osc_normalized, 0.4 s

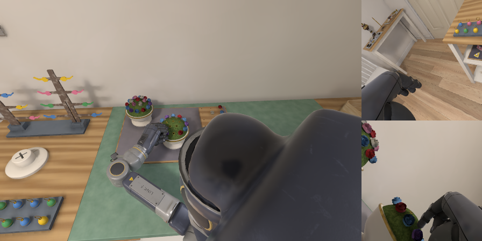R 366 -460 119, -29 -81 -51, 29 -58 76, 12, tips 15 27 124, 16 65 125, 6 44 71, -10 40 63, -21 39 57. L 422 443 294, 0 0 -100, -100 0 0, 96, tips 15 12 123, 21 -106 124, 4 -106 125, -13 -107 122, -28 -104 102. Base. Head -60 43. Camera 74 -71 638, 36 -63 -68, -87 -50 0

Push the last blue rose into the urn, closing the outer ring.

[-0.005, 0.068, 0.063, 0.009, -0.001, 0.000, 0.73, 0.000, 0.000, 0.000, -0.006, 0.006, 0.000, 0.000, 0.000, 0.013, 0.000, 0.000, 0.006, -0.001, 0.000, 0.007, 0.000, 0.000, 0.000, 0.000, 0.000, 0.000, -1.00, 0.000, 0.000, 0.000, 0.000, 0.000, 0.000, 0.000, 0.000, 0.000, 0.000, 0.000, 0.000, 0.000, 0.000, 0.000, 0.000, 0.000, 0.000, 0.000, 0.000]
